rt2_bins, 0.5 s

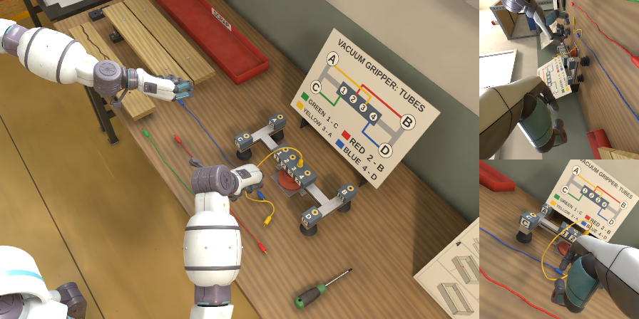R 721 -95 64, 4 3 -100, 100 -1 4, 9, tips 24 37 134, 26 79 135, 9 54 93. L 754 295 194, 88 24 -41, -31 95 -10, 9, tips 24 -37 133, 26 -79 136, 8 -54 92. Camera 321 -635 1229, 32 46 -83, 82 -57 0

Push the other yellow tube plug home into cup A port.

0 130 128 141 128 127 128 234 128 128 128 128 128 128 128 128 128 132 128 151 128 122 128 235 128 128 128 128 128 128 128 128 128
